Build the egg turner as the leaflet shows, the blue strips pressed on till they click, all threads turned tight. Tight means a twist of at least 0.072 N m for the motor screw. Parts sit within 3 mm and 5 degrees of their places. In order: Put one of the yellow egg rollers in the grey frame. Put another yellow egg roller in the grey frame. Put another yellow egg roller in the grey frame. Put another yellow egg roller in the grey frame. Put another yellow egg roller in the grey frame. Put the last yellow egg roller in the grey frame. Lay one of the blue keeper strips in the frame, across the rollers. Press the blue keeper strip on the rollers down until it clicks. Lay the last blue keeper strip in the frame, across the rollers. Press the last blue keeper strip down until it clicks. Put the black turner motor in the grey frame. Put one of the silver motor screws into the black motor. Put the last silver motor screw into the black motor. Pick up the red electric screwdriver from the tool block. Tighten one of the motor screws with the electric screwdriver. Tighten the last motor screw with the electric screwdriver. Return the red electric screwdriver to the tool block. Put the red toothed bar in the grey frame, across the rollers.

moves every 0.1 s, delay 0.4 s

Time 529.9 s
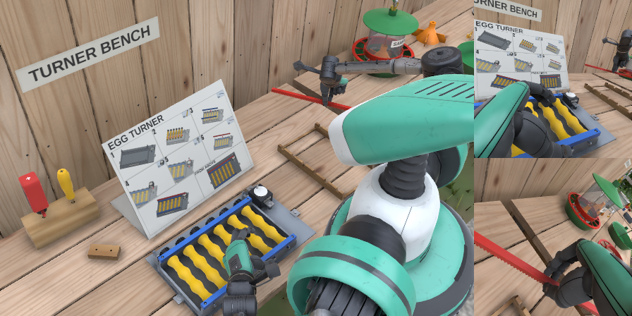C544 R580750575501600501532498595007t515534624i523556625m507556625r490541558l479541553e637669505 L520752428552559562557530424074t515498625i524409625m506408625r490460566l478460559e507712297

R474491453499478500500
R470493454499481500500
R467495455499484501500
R466497457499486501500
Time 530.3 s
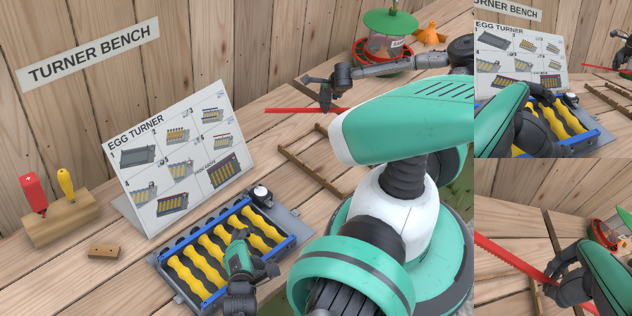C544 R575744558500600501497499600007t515534624i523556625m507556625r490542557l478542552e644659499 L520752428552559562557530424074t515498625i524409625m506408625r490460566l478460559e507712297

R464499458500488500500
R463501459500490500500
R462502459499491500500
R462502460499492500500
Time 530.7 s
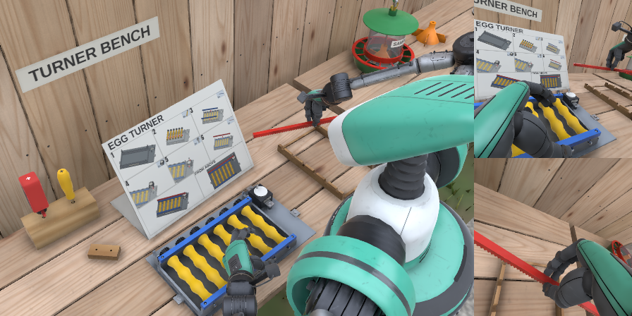C544 R562741538500600500471500596007t515534624i523556625m507556625r490542556l478542551e646656497 L520752428552559562557530424074t515498625i524409625m506408625r490460566l478460559e507713297

R461503461500493501500
R460504462500494501500
R460504462500494500500
R460504462500495500500
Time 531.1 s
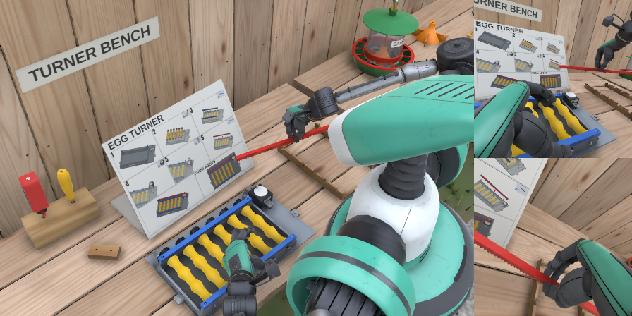C544 R546742520501600500457500590007t515534624i523556625m507556625r490542556l478542551e639665503 L520752428552559562557530424074t515498625i524409625m506408625r490460566l478460559e507713297

R459504462500495500500e452541504
R459505462500495500500e450535500
R460505462500495501500
R460505462500494501500
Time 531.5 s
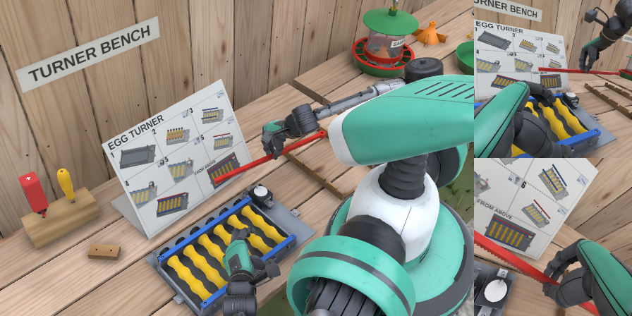C544 R529743503500600500448500586007t515534624i523556625m507556625r490542556l478542551e625682510 L520752428552559562557530424074t515498625i524409625m506408625r490460566l478460559e507713297

R460504462500494500500
R460504462500495500500
R461505462500495501500e452515481
R463508464500495501500i499492497r500501500e457511481
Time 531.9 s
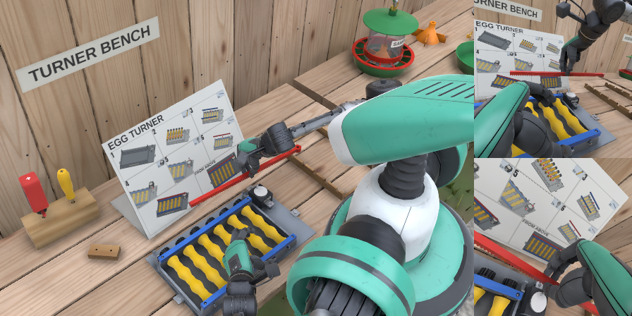C544 R512746487500600500442500582007t515534624i523556625m507556625r490542556l478542551e603698509 L520752428552559562557530424074t515498625i524409625m506408625r490460566l478460559e507712297

R471518472500496501500e470511482
R481526482500497500500
R492519492
hold
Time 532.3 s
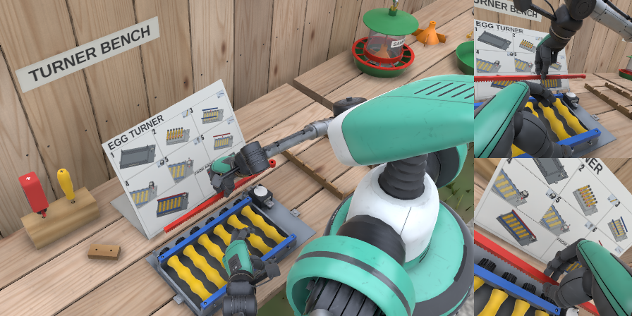C544 R494748470500600500436500577007t515534624i523556625m507556625r490542556l478542551e582708502 L520752428552559562557530424074t515498625i524409625m506408625r490460566l478460559e507713297

hold
hold
R499505501499502501500
R498509502499504501500
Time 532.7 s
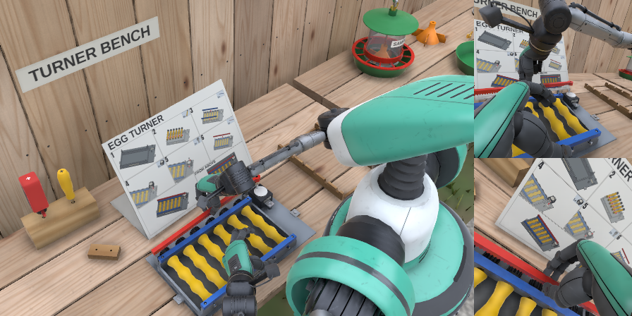C544 R487756464500600500433500574007t515534624i524556625m507556625r490543556l478542551e573712496 L520752428552559562557530424074t515498625i524409625m506408625r490460566l478460559e507713297

R499506502
R500501501500501500500
hold
hold
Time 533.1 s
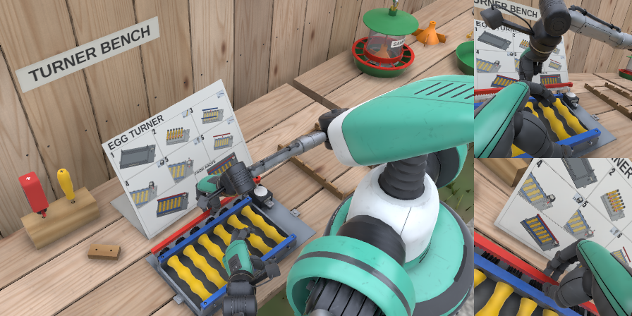C544 R487758464500600500435500576007t515534624i524556625m507556625r490543556l478542551e573712496 L520752428552559562557530424074t515498625i524409625m506408625r490460566l478460559e507713297

R500502498501500501500
R500504498502500502500
R500506498502500501500
R500507499
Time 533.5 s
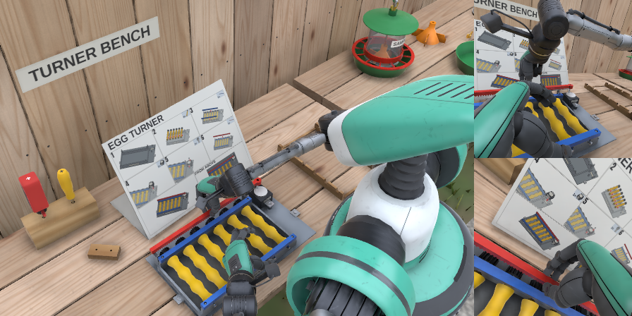C544 R487759464499600499436500577007t515534624i524556625m507556625r490543556l478542551e573713495 L520752428552559562557530424074t515498625i524409625m506408625r490460566l478460559e507713297

R500508500
R501507500t503517494i498493498
R501504500
hold
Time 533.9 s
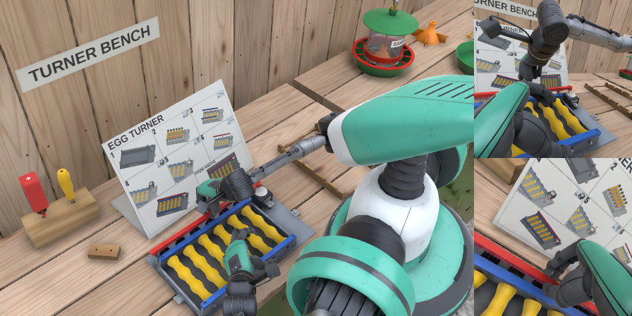C544 R487761464498600502436497577007t515534624i524556625m507556625r490543556l478542551e573714494 L520752428552559562557530424074t515498625i524409625m506408625r490460566l478460559e507713297

hold
Rt501508497i499496498m499496498
R500499500t500499500i500499500m500499500
Ri500501500m500501500
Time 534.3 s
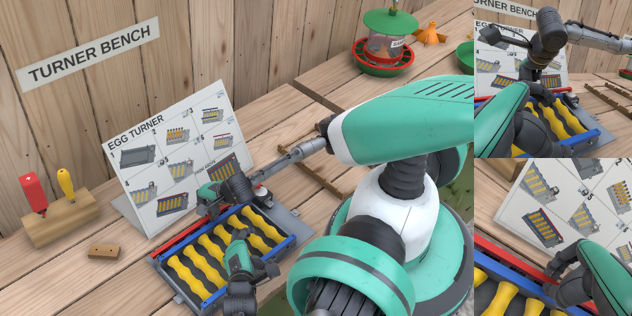C544 R487763464498600502436497577007t515534624i524556626m507557625r490543556l478542551e573715494 L520752428552559562557530424074t515498625i524409625m506408625r490460566l478460559e507713297

Rt500499500i500502500m500501500
Rt500498500i500502500m500502500
R500496500t500497500i500503500m500503500 L499498497
R500481500t500492500i500510500m500510500r500499502l501498502 L492490486
R501464500t500487501i500515500m500514500r500498506l501498503e496487507 L485481474
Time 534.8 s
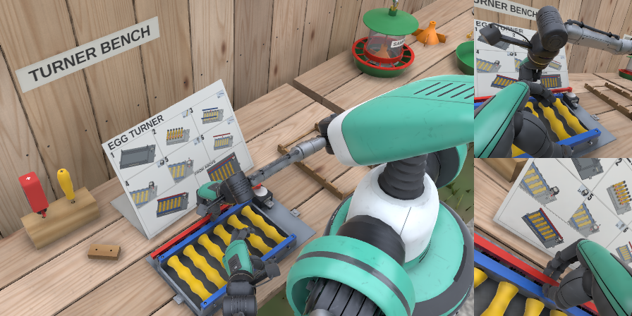C544 R487763464498600502436498577011t515532624i524558626m507558626r490543556l478542551e573715494 L520752428552559562557530424074t515498625i524409625m506408625r490460566l478460559e507713297

R507457502t500483501i500518500m500517500r500499505l500498505e498484510 L481478468
R513456504t500483500i500517500m500517500r500499503 L480478468
R521457506t500490500r500500502 L480478468
R527457507r500500502l501500502 L482478469
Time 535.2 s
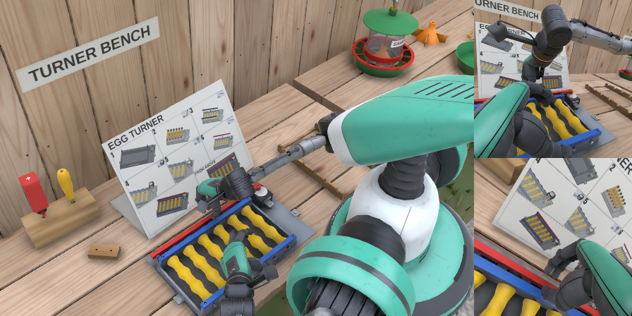C544 R487758464498600502436498577023t515527624i524564626m507565626r490542557l479541552e573714494 L518750424552559562557530424074t515498625i524409625m506408625r490460566l478460559e506709295

R521471506t500499500r500500502 L489486479
R509488502r500500502l501500502 L497495491
Rr500500502l500500502
Rr500500502 L499500501
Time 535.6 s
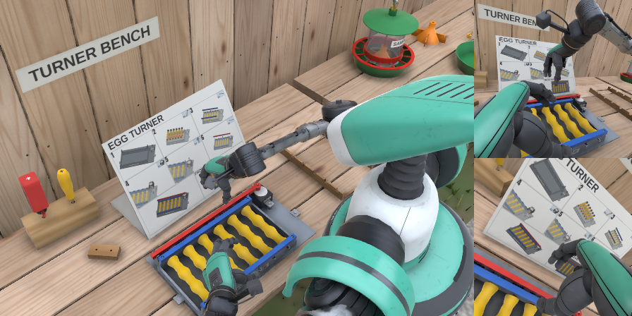C544 R494739466498600502436497577059t515509625i524583626m507584626r490541562l478539556e574708499 L508740409551559562558530424074t515498625i524409625m506408625r490460566l478460559e502683288

hold
Rr500499501
hold
R501500500 L501500500
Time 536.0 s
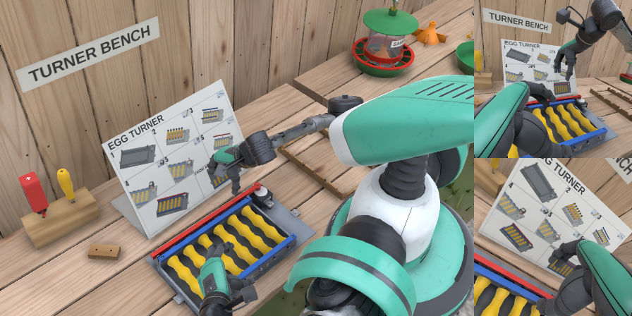C544 R498733467498600502436497577060t515509625i524584626m507584626r490541565l478539559e577706502 L506737405551559562558530424074t515498625i524409625m506408625r490460566l478460559e505678284

hold
hold
hold
hold
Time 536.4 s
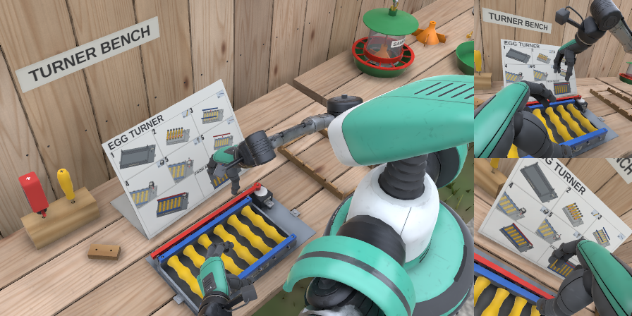C544 R498733467498600502436497577060t515509625i524584626m507584626r490540566l478539559e577706502 L506737406551559562558530424074t515498625i524409625m506408625r490460566l478460559e505678284

hold
hold
hold
hold
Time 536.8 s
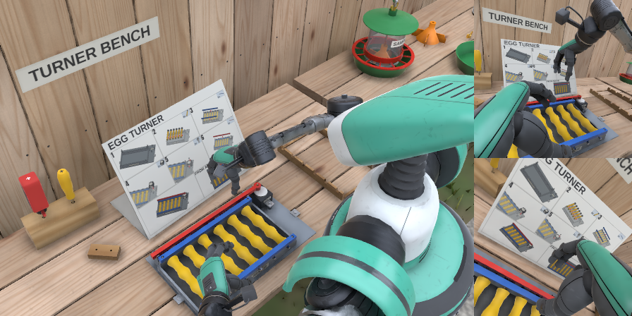C544 R498733467498600502436497577060t515509625i524584626m507584626r490540566l478539559e577706502 L506737406551559562558530424074t515498625i524409625m506408625r490460566l478460559e505678284

hold
hold
hold
hold
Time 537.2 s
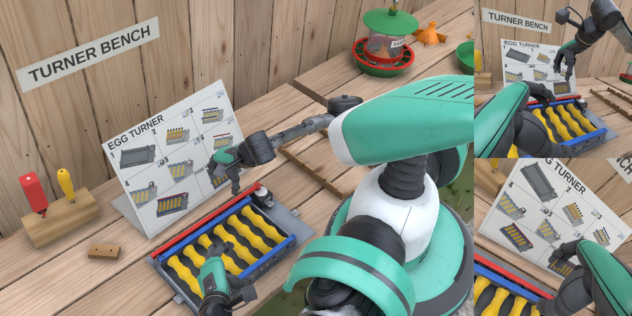C544 R498733467498600502436497577060t515509625i524584626m507584626r490540566l478539559e577706502 L506737406551559562558530424074t515498625i524409625m506408625r490460566l478460559e505678284

done
